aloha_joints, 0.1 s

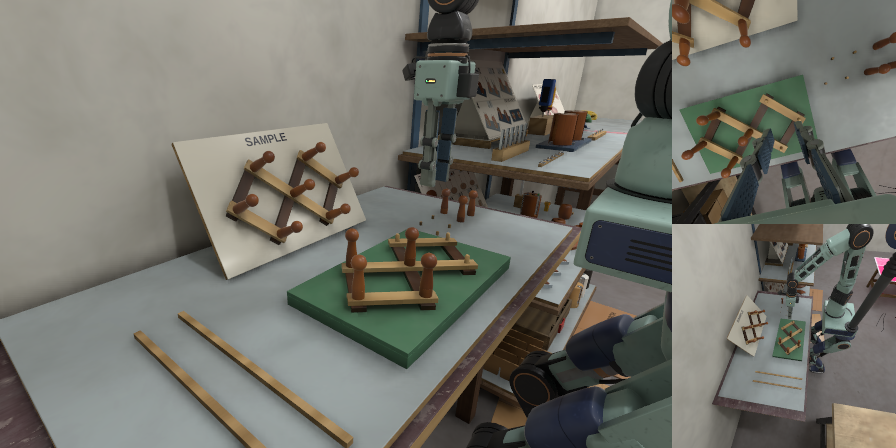R joints -57 6 -45 132 7 43 7, 350 79 912, 1 0 -100, 1 -100 0, 38. Torso joints 291. Base. Camera 25 705 1073, 63 -69 -36, -74 -67 0
[-0.997, 0.110, -0.789, 2.304, 0.116, 0.756, 0.117, 0.28, 0.291, 0.000, 0.000, 0.000]

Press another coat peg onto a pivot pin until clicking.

[-0.929, 0.166, -0.893, 2.309, 0.185, 0.728, -0.106, 0.28, 0.291, 0.000, 0.000, 0.000]
